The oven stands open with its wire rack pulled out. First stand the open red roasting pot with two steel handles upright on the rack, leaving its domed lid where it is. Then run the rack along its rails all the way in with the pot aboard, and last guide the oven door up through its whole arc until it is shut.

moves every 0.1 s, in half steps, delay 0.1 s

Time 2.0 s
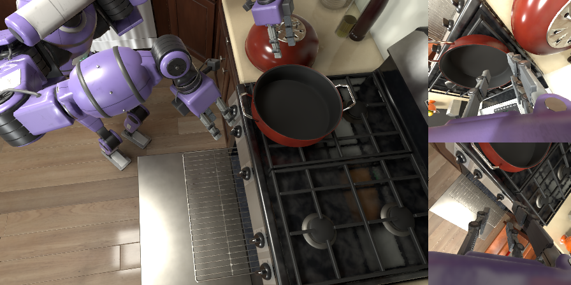C565 R516667341545589491548467419046e409629321 L564668412545587480539502592046e500640496

R605518510523554477500 L551518504492492486500
R607518509524554476500 L551518504492492486500
R607518511524552474500 L551520504492492486500
R607520511524552474500 L551518504490494486500
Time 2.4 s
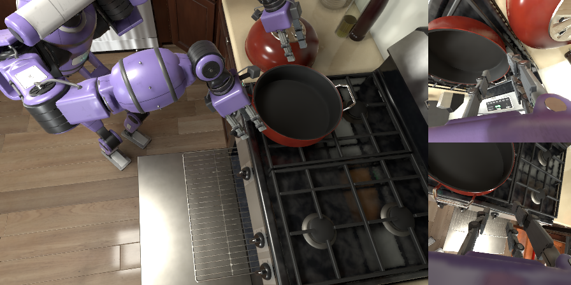C565 R539671344554583486506480402046e425634331 L575672413555580478533503594046e500642498

R602520508524550474500 L547518505490494486500
R596516508524548474500 L545516506492494488500
R579512507519540478500 L537512504495494489500
R557508505512528484500 L526510503496496493500
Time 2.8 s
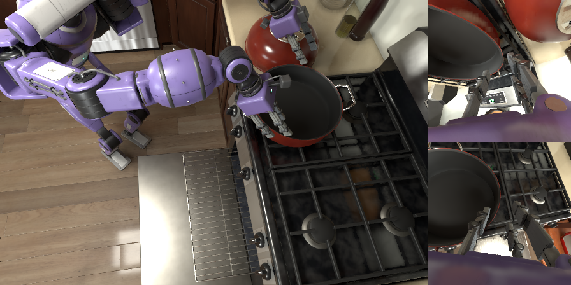C565 R559676346561576480470499405046e439641345 L585675414563574476530506595046e501644498

R532502501506516490500 L513506502496498495500
L504502501
hold
hold
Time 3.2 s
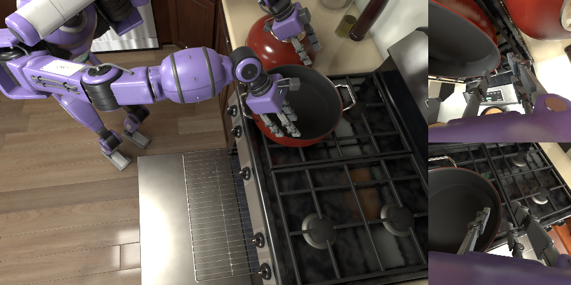C565 R563676346563574478463503407046e442642349 L587676414565572475529507596046e501645499

R502502499500500500500 L502502499
R508512498 L506512498
R511526495 L511526495
R518544489 L518544489
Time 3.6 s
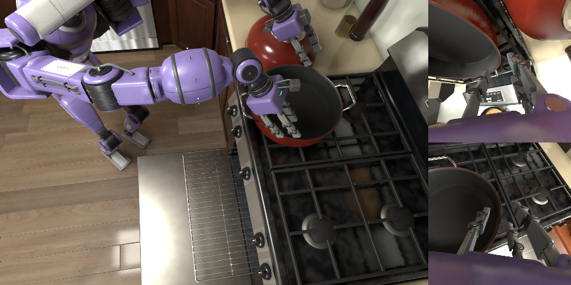C565 R565679346563574478463503407046e443644349 L588679414565572475529507595046e501646498

R521554486 L521554488
R518554491 L518552491
R512546497 L509546495
R503538497 L504540499
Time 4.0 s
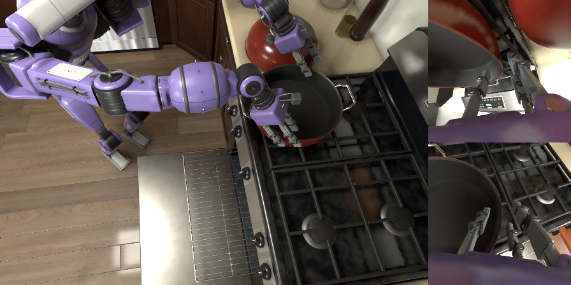C565 R568690343563575478463503407046e446651351 L592690412565572475529507596046e503649496

R499536498 L501536498
R502534499 L499534498e501500498
R500530500 L500528500
R500516500 L501514502
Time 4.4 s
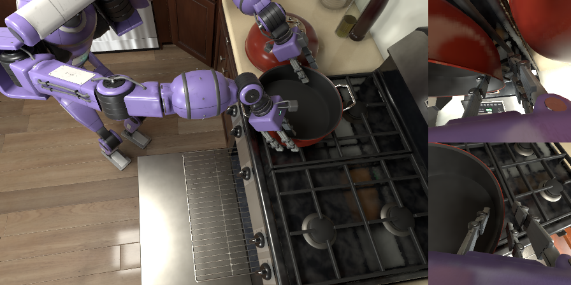C565 R569698343563574478463503407046e446654349 L592697411565572475529507595046e504649495

hold
L498500501
R500498500500500500460 L500500500500500500460
R500500500500500500460 L500500500500500500460
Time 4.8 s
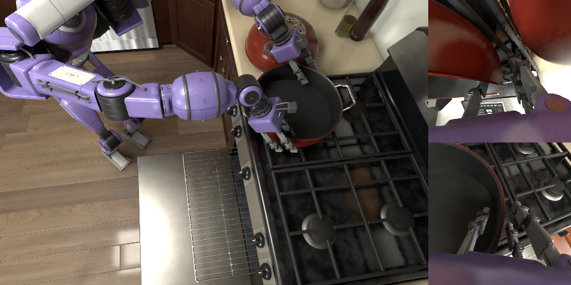C565 R569698343563574478463503407046e446654349 L592698411565572475529507595046e504650496

R500500500500500500460 L500500500500500500460
hold
R500500500500500500460
R500500500500500500471 L500500500500500500462
hold
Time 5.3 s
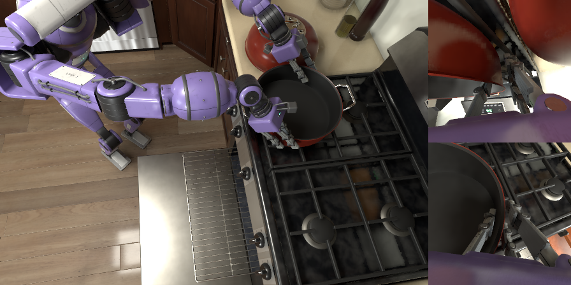C565 R569698343563574478463503407006e446654349 L592698411565572475529507595012e503650496

hold
hold
hold
R500488500 L499486496
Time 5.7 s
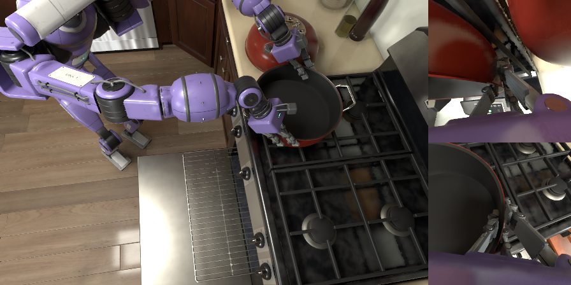C565 R569698343564574480464506407005e445655348 L592698412565572476528506596005e504650496

R498474501 L497474497
R490458501 L489456497
R482450501 L480446497
R479454500 L476448496
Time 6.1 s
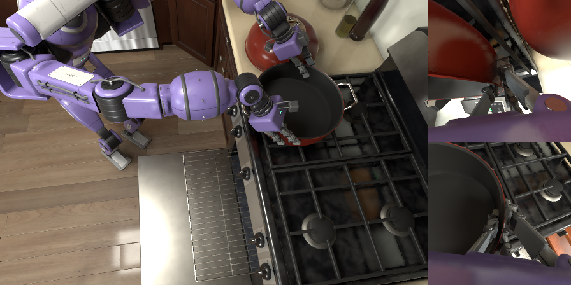C565 R567692343563575479463505407005e444651347 L591692411565572476528507596005e503648496

R483468499 L480462497500500500500
R491484498 L489480497
R496492501
hold
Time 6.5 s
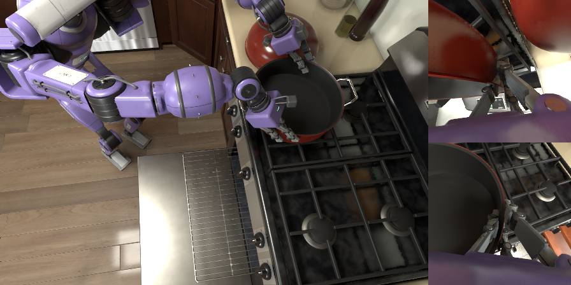C565 R565688342563575479463505407005e442648345 L589689411565572476528507596005e502647497

L494490500
R494496500 L491490498
R481496493 L478492490
R464496483e474480466 L460492482
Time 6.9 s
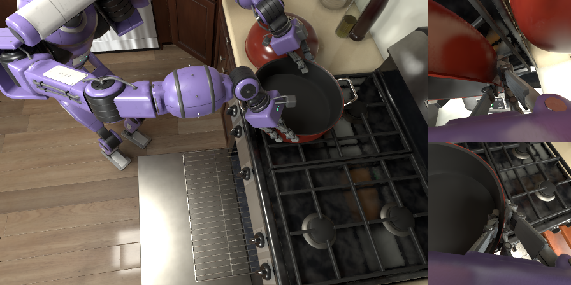C565 R564688342563575479463505407005e442648345 L588689411565572476528507596005e502647497

R440494471496498501500e451468443 L431490470500498500500
R420494460 L410488461
R408494455496498501500 L400490454500498500500
R406494454 L397492452e501486487
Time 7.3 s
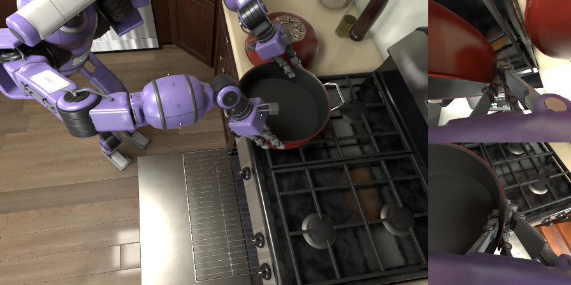C565 R551688335564574481465506406005e431643332 L573688404566572477527506596005e502647497

R406494454494498502500 L398494454499498502500e502482479
R406494454 L396494455e504484472
R406496454494498502500 L396494455499498502500e507484465
R406496454 L397494452e508482454
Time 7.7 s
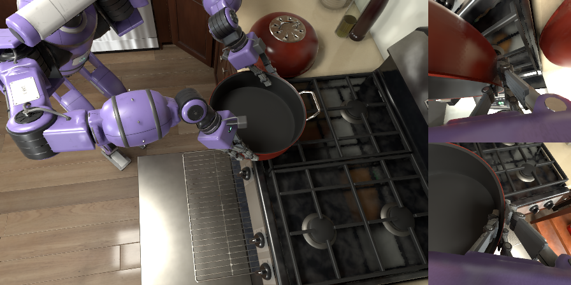C565 R527688323565574482467505406005e406640313 L549688393566572479524507597005e503643490

R406496454496498501500 L397492452500498500500e508478448
R406496454 L396492455e508480440
R406496454 L398494454501498502500e506478432
R406498454495498504500 L398498454e502476427
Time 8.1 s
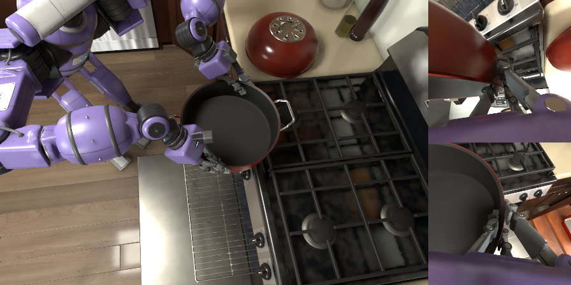C565 R507688313565574483469506405005e384640305 L527688383567572480522506597005e505638477

R408504455 L398504456498498501500e498476420
R408512455496498501500 L398510456500498500500e496478414
R409524457 L401520458e495488408
R413534458494500502500 L405532458500498500500e491494403
